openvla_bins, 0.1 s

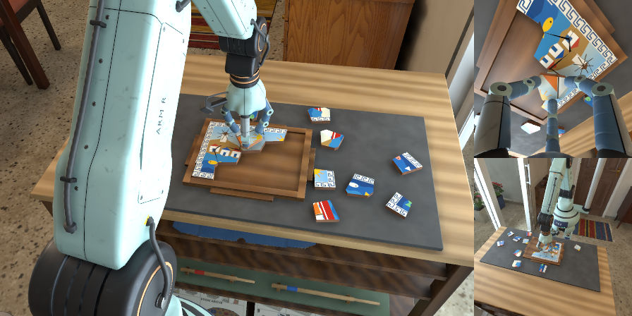R 22 -59 913, 4 66 75, 5 -75 66, 44, tips 0 -30 146, 25 15 146, -26 14 146. Base. Camera 718, -5 -66 -75

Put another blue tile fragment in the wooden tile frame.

139 130 125 126 103 100 51 128 128 128 128 128 128 128 128 128 128 128 128
